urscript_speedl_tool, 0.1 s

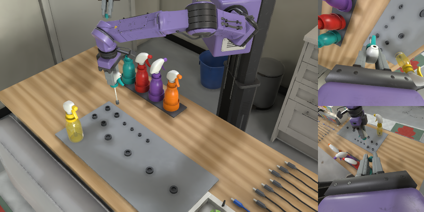R -214 606 1243, -3 61 -79, -100 1 4, 14. L -175 753 994, 3 99 10, -36 10 -93, 29. Base. Camera 945, 0 67 74, 100 0 0

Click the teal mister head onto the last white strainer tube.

speedl(in_tool([0.058, -0.053, 0.144, -0.25, 0.34, 0.12]), a=5) # right
rq_move(254) # right
speedl(in_tool([-0.038, -0.124, -0.040, 0.62, 0.13, -1.63]), a=5) # left
rq_move(255) # left
set_base([0.000, 0.000, 0.00])
